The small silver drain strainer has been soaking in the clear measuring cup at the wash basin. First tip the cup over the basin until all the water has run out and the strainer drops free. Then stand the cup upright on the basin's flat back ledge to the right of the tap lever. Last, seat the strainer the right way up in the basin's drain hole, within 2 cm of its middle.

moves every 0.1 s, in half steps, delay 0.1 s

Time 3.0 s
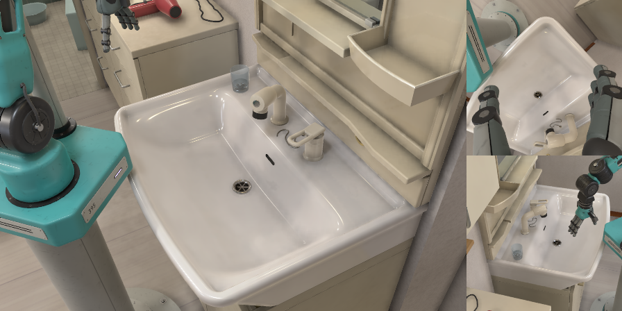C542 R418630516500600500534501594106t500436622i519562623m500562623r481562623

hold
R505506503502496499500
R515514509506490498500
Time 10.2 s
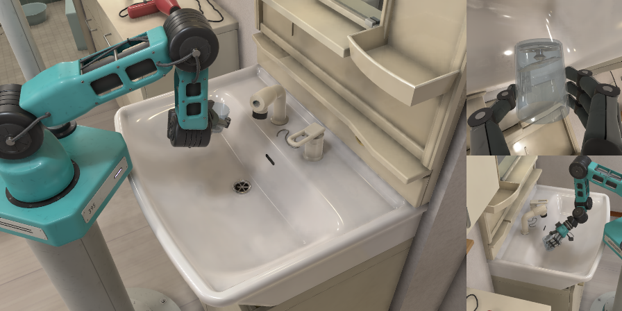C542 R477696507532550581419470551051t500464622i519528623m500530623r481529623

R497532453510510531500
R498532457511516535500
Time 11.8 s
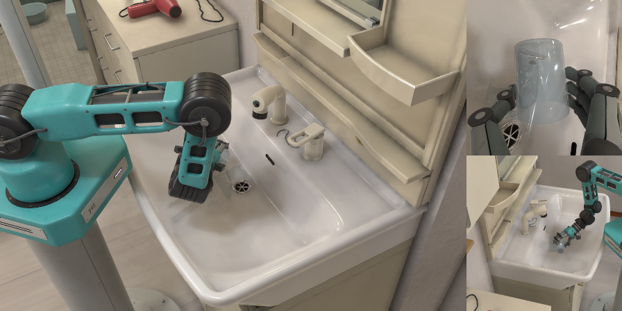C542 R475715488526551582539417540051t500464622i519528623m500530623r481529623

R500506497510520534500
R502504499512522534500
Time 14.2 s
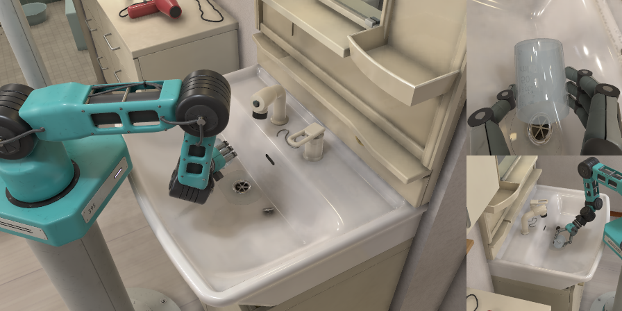C542 R479712482528553580575436516051t500464622i519528623m500530623r481529623

R523466471474464434500
R528468464472466435500
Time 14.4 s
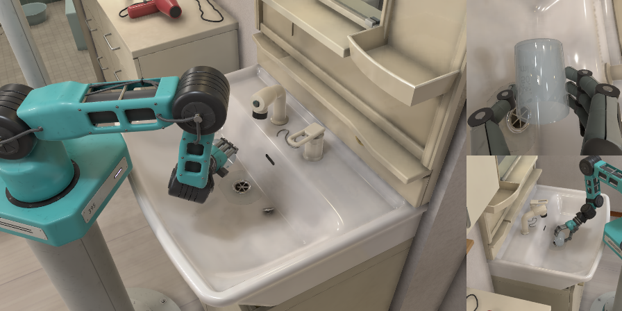C542 R481709480530553579554422531051t500464622i519528623m500530623r481529623

R531468462472470440500
R535468458474474446500
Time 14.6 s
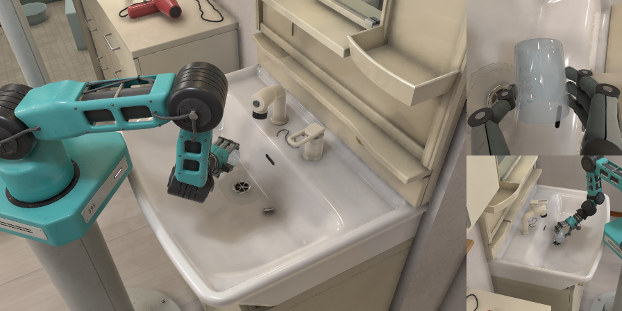C542 R484705476534553578531416544051t500464622i519528623m500530623r481529623

R538470455475480453500
R545472448476486458500
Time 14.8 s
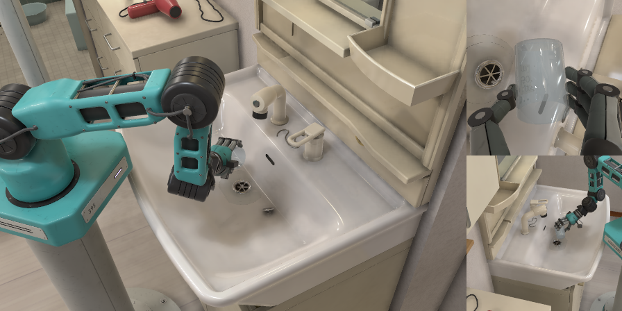C542 R488702471537554576511416554051t500464622i519528623m500530623r481529623

R551470442475490461500
R561468432473492460500
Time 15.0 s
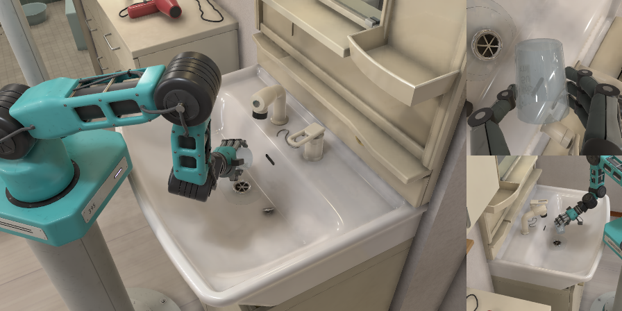C542 R493699465542554573496421561051t500464622i519528623m500530623r481529623

R567466427471494459500
R568464426470494457500
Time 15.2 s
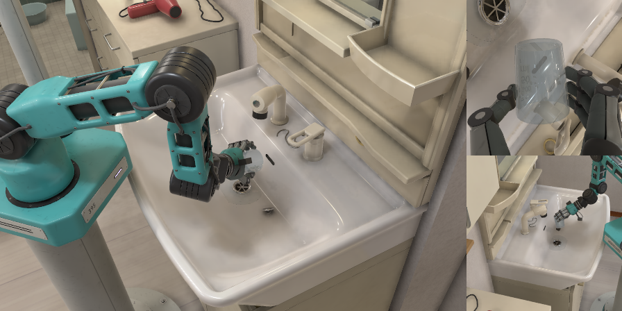C542 R500695458548555569482429569051t500464622i519528623m500530623r481529623

R568464426469494459500
R569464423469494459500
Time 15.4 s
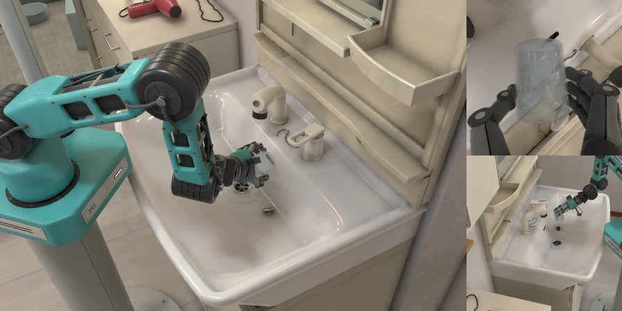C542 R507692450555554564470441575051t500464622i519528623m500530623r481529623

R568466426471494459500
R572472433473498460500
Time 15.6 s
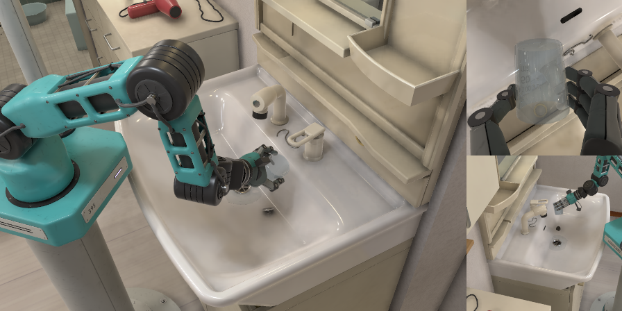C542 R515688442561552560460455580051t500464622i519528623m500530623r481529623

R575478446472502463500
R577486465475510469500
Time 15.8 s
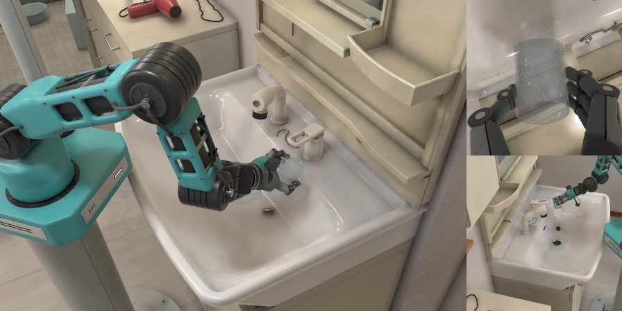C542 R523685435568548555454469583051t500464622i519528623m500530623r481529623

R583494481477518472500
R588504503479526478500
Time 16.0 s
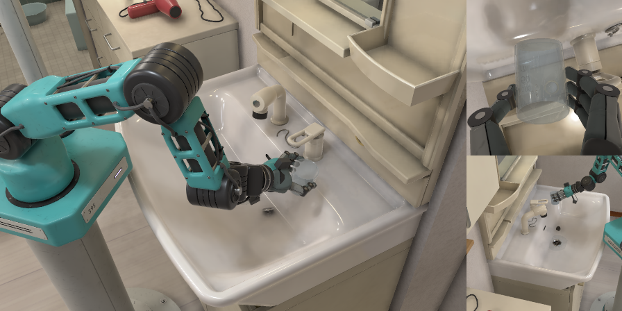C542 R531684432575545548455482588051t500464622i519528623m500530623r481529623

R591512516483530483500
R583514522487530485500
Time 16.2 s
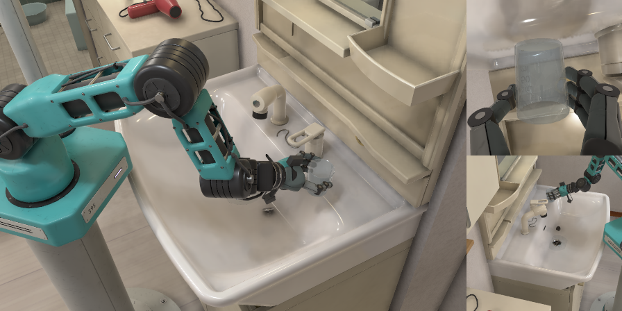C542 R541684432583542537463492592051t500464622i519528623m500530623r481529623

R569516521490526488500
R545518514495516494500
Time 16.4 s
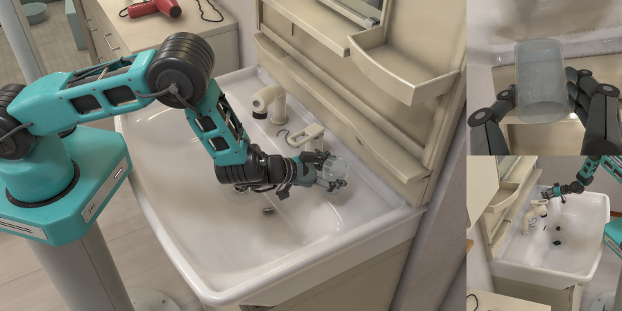C542 R550686434588539527472498596051t500464622i519528623m500530623r481529623

R523522509499508498500
R510518502
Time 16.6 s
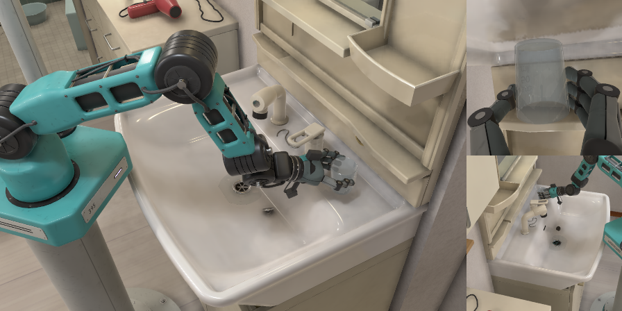C542 R554688435590538522476499597051t500464622i519528623m500530623r481529623

R503512503t500512499i500494499m500494499r500494499
Rt500504500i500498500m500498500r500498500
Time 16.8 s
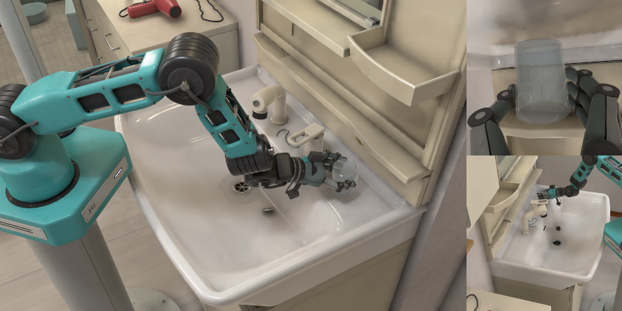C542 R555689435590538522477500597051t500464622i519528623m500530623r481529623

R501502502t500499500i500501500m500501500r500501500
hold
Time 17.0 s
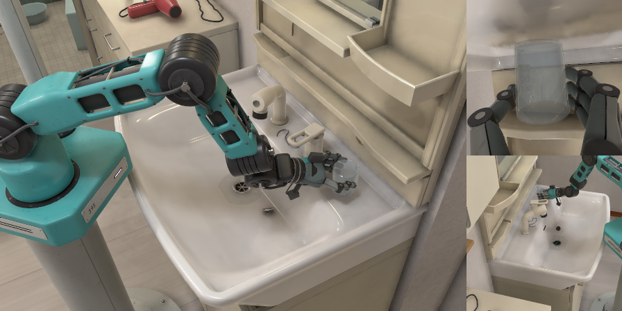C542 R555690436590538521477500597053t500463622i519529623m500531623r481530623

Rt500499500i500501500m500501500r500501500
Ri500501500m500501500r500501500
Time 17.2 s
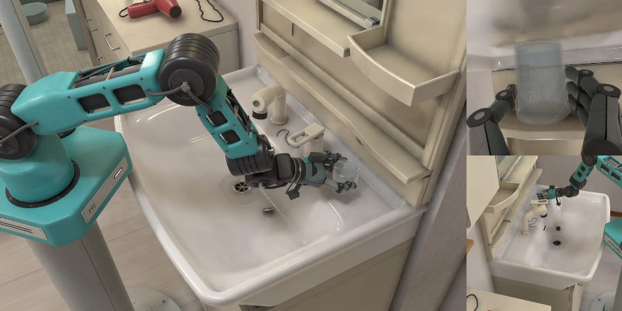C542 R555690436590538521477500597055t500462622i519530623m500532623r481531623

Rt500497500i500503500m500503500r500503500
Rt500493500i500509500m500508500r500508500
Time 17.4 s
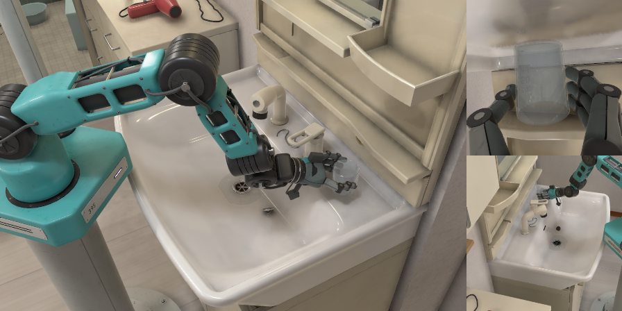C542 R555690436590538521477500597056t500462622i519530623m500532623r481531623

Rt500490500i500513500m500511500r500512500
Rt500493500
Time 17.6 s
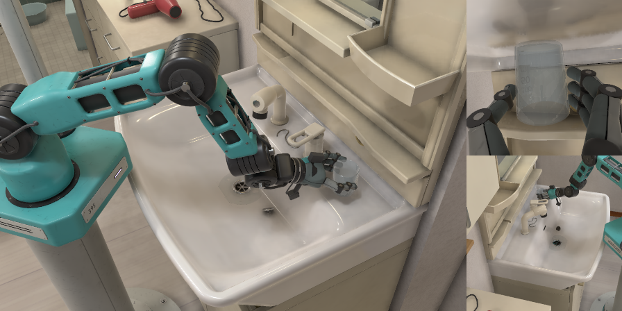C542 R555690436590538522477499597063t500459622i519535623m500536623r481535623

Rt500497500
Rt500501500
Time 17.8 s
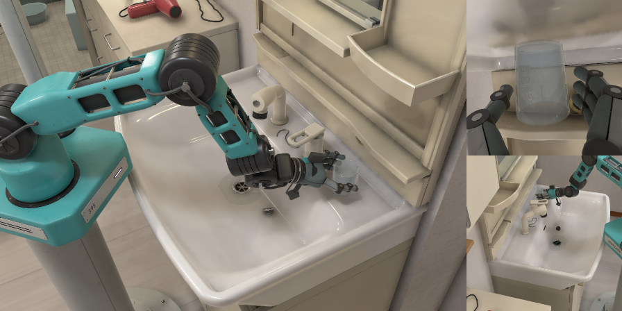C542 R555690436590538521477499597073t500454622i519542623m500542623r481542623

Rt500501500
hold
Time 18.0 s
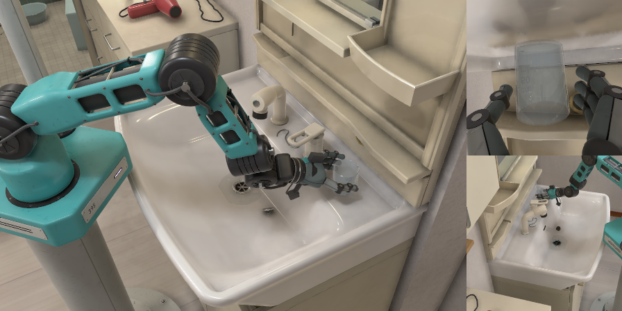C542 R555690436590538521477499597074t500454622i519543623m500543623r481543623

hold
hold
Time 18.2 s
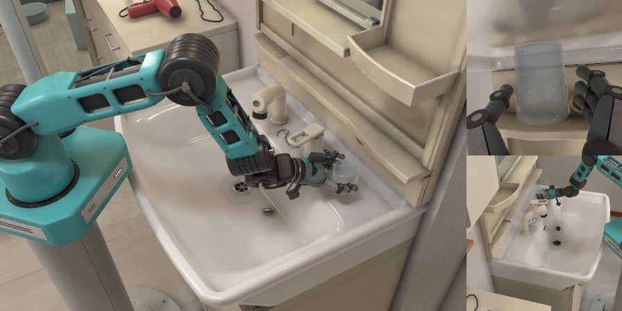C542 R555690436590538521477499597073t500455622i519543623m500543623r481543623

R490498498i500501500m500501500
R478494495498500501500t500499500i500502500m500502500r500502500
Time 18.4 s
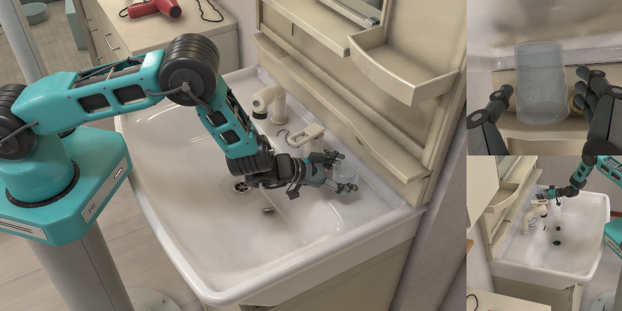C542 R555690436590538522477499597073t500455622i519543623m500543623r481543623

R457490489499500506500
R439488486500500510500i500501500m500501500r500501500
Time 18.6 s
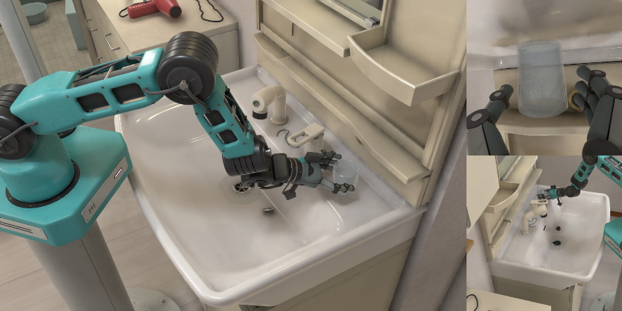C542 R552689435590539521477500597075t500455622i519544623m500544623r481544623

R426494486500500516500m500499500
R420506491500500526500t500502500i500499500r500499500
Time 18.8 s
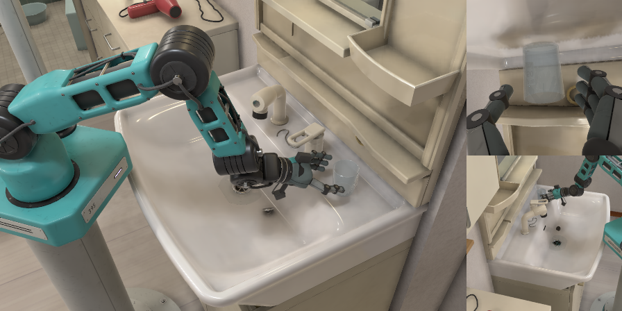C542 R545688433588542521477499597075t500454622i519545623m500545623r481545623

R418522495501502538500t500505500i500495500m500495500r500496500
R419534499501502548500i500494500m500495500r500494500
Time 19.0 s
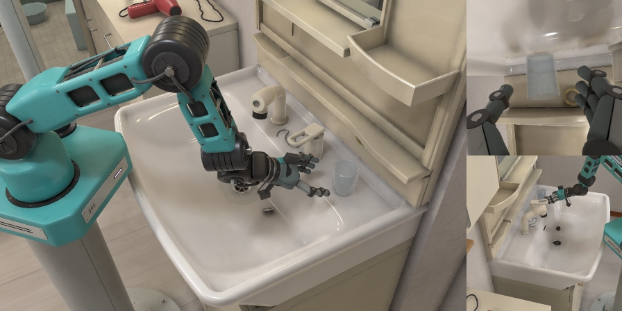C542 R536689432583551521478496597074t500455622i519544623m500544623r481544623

R421544505500502554500m500495500r500496500
R425550507500502557500t500504500i500495500m500494500r500495500
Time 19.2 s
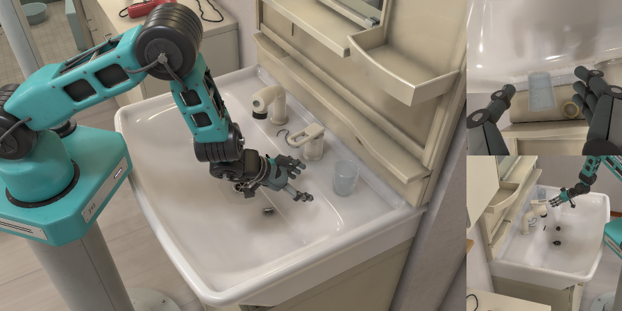C542 R527694432573566521479492598068t500458622i519540623m500540623r481541623

R439554514501500558500t500506500i500495500r500493500
R451558519501500558500t500509500i500494500m500494500r500494500
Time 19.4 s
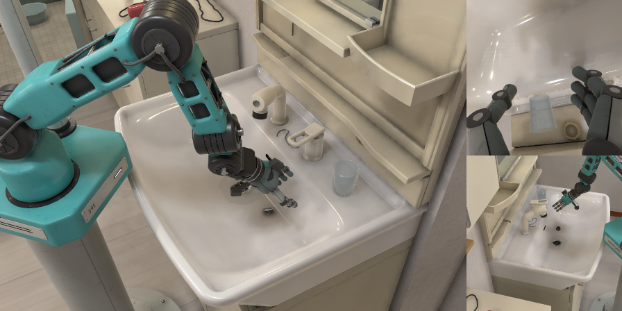C542 R519699433558579520482488598063t500459622i519538623m500538623r481539623

R465562526500502557500t500509500i500492500m500495500r500493500
R474564532500502554500t500508500i500494500m500494500r500494500
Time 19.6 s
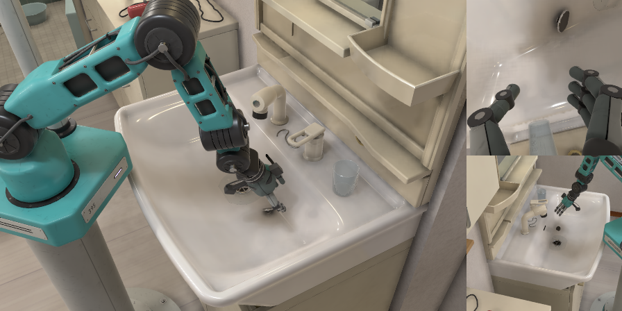C542 R514706435540589521485484598056t500464622i519535623m500535623r481535623

R484564534501502551500t500508500i500495500m500492500r500492500
R491560533501500548500t500505500i500495500m500495500r500495500
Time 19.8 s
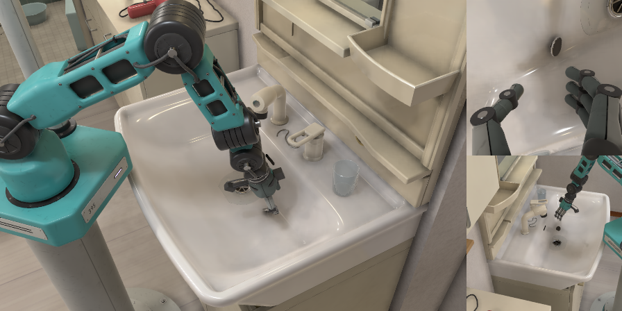C542 R511713439522595520489482598048t500468622i519531623m500531623r481531623

R494546528499500537500t500505500i500495500m500495500r500495500
R496528517501500523500t500505500i500495500m500495500r500495500
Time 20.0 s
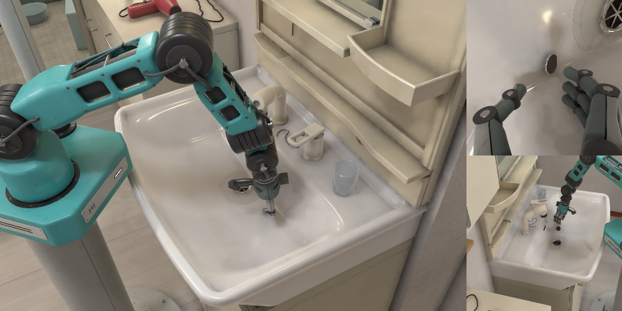C542 R511719442506598520493480598042t500471622i519528623m500528623r481528623

R498512507502500512500t500502500i500499500m500499500r500499500
R498504501t500506498i500497499m500497499r500497499
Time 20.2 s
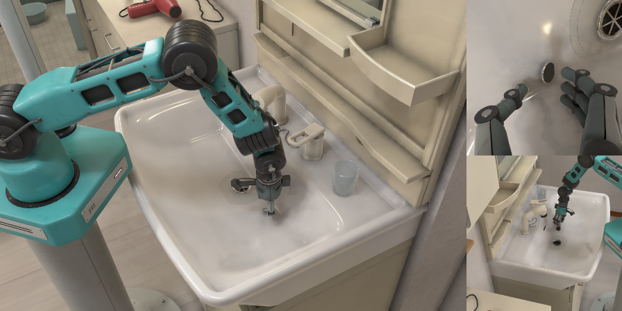C542 R510721444500598521494480598037t500474622i519526623m500525623r481525623

Rt500502500i500498500m500498500r500498500
R500500500t500503500i500498500r500498500
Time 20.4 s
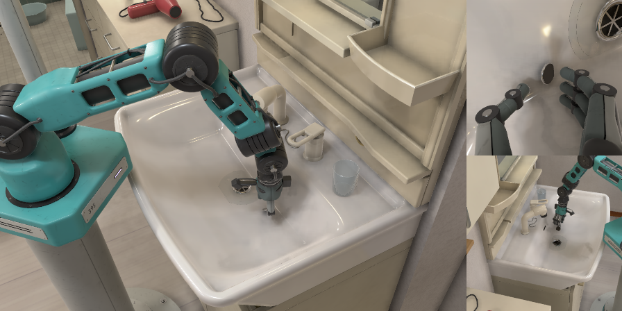C542 R510721444499598521494479598034t500475621i519525623m500525623r481524623

Rt500500501
R500504500t500502500i500499500r500499500
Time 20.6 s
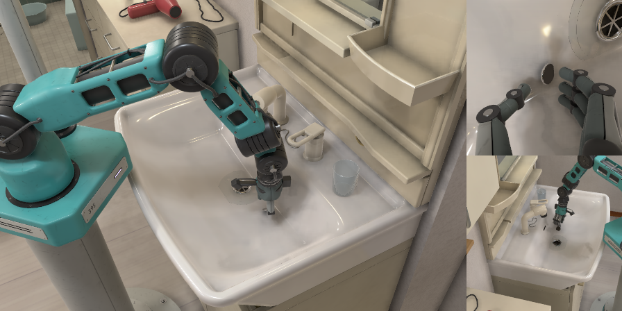C542 R510721444499598521494479598032t500476622i519524623m500524623r481523623

R500508503500498500500t500501500i500498500m500498500r500498500
R500516503500494500500t500503500
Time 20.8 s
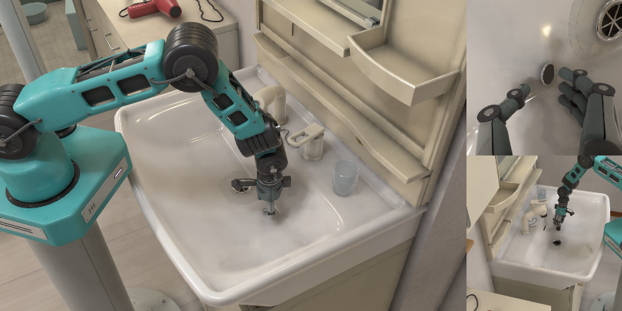C542 R510722444499598521494479598032t500477622i519523623m500523623r481523623

R499524506500490500500t500501500
R499526506500490500500t500502500r500499500
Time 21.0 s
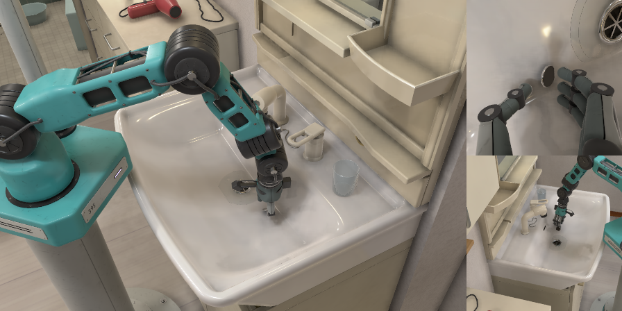C542 R510724444498598521492479597029t500478622i519522623m500522623r481522623

R499526506500492500500t500501500i500499500m500498500r500499500
R501520504500494500500t500501500i500498500
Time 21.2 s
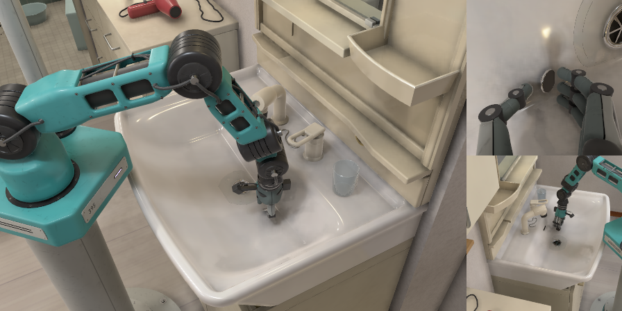C542 R510726445498598521488479597028t500479622i519522623m500522623r481521623

R500512503500496500500t500499500
R498506501t500499500i500499500
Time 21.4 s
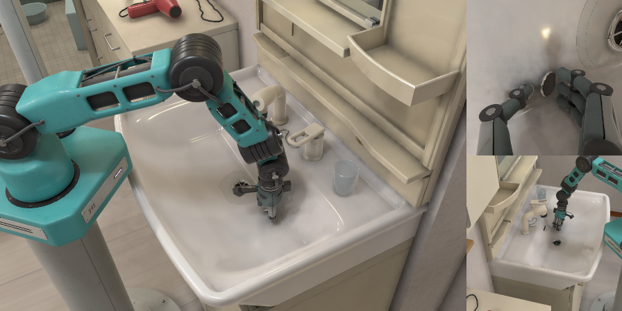C542 R510728445497598521486479597026t500480621i519521623m500520623r481521623

hold
Rt500498501
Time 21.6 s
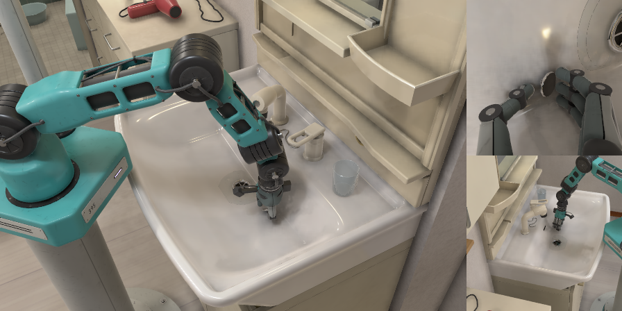C542 R510728445497598520486479597025t500480621i519520623m500520623r481521623

Rt500502501i500497500m500497500r500497500
Rt500503501i500495500m500495500r500495500
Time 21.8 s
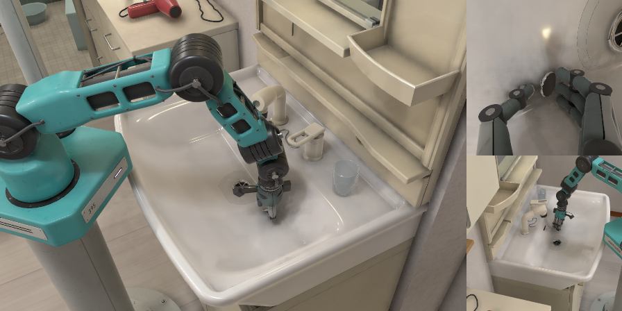C542 R510728445497598520486479597025t500480621i519520623m500520623r481520623

Rt500504501m500495500r500495500
Rt500504500i500495500m500495500r500495500
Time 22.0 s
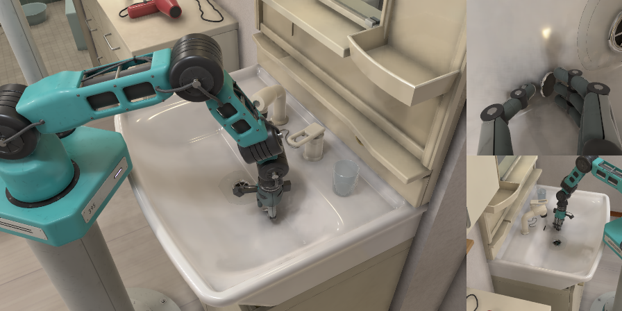C542 R510728445497598520486479597020t500482621i519517623m500517623r481518623

Rt500504500i500495500m500495500r500495500
Rt500504500i500495500m500495500r500495500
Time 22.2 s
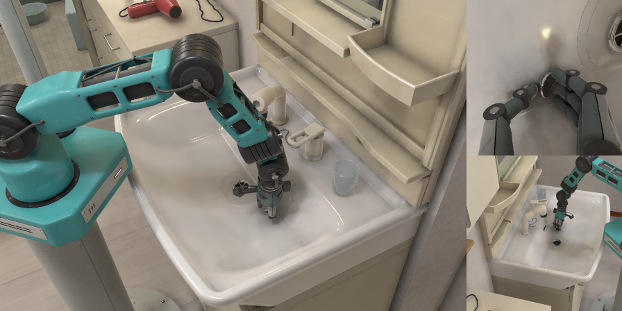C542 R510728445497598520486479597015t500485621i519515623m500515623r481515623

R500502500t500504501i500495500m500495500r500495500
Rt500504501i500495500m500495500r500495500
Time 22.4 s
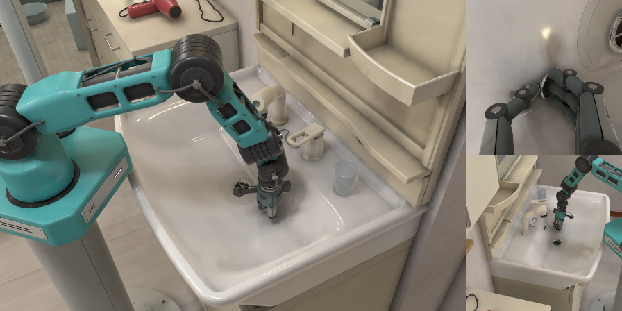C542 R510729445497598521486479597010t500487621i519512623m500512623r481512623

Rt500504500i500495500m500495500r500495500
Rt500505500i500495500m500495500r500495500
